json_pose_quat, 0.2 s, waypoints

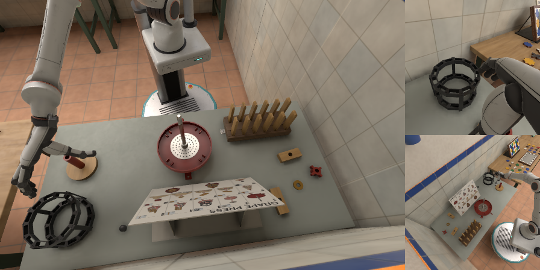R 576 -558 154, 42 15 -90, 28 -96 -3, 136, tips 21 -43 156, 30 174 158, 6 175 159, -18 176 153, -41 170 127. Base. Camera 945 -193 806, -44 19 -88, 39 92 0
{"arm": {"position": [0.576, -0.558, 0.154], "rotation": [0.049, -0.964, -0.135, -0.223], "gripper": 0.136, "thumb": [0.021, -0.043, 0.156], "index": [0.030, 0.174, 0.158], "middle": [0.006, 0.175, 0.159], "ring": [-0.018, 0.176, 0.153], "little": [-0.041, 0.170, 0.127]}, "base": [0.000, 0.000, 0.000]}

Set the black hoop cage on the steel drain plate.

{"arm": {"position": [0.662, -0.620, 0.147], "rotation": [0.038, -0.975, -0.066, -0.210], "thumb": [0.021, -0.043, 0.157], "ring": [-0.017, 0.175, 0.153], "little": [-0.041, 0.171, 0.126]}}
